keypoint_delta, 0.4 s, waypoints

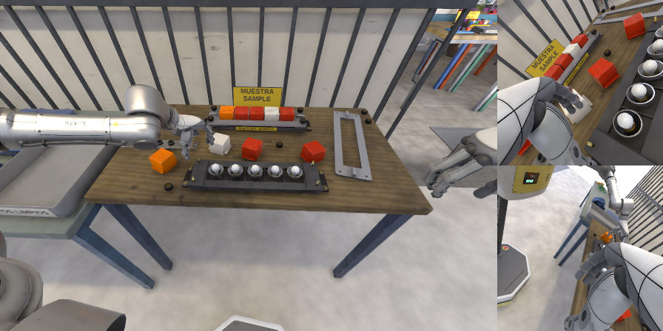R 381 295 219, 0 100 0, -98 0 18, 59, tips 12 13 134, 26 88 135, 7 88 135, -11 44 71. L -165 448 506, 2 100 -1, -57 0 -82, 84, tips 10 -1 134, 26 -101 135, 7 -101 135, -11 -43 71. Base. Head 11 46. Camera 1406, 0 72 69, 100 0 0

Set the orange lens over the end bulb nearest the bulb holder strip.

R500500500496500501504500499t500499500i500500500m500500500r499500500 L364512521505500502486501503t500500500i500500500m500500499r500500500 B500500500
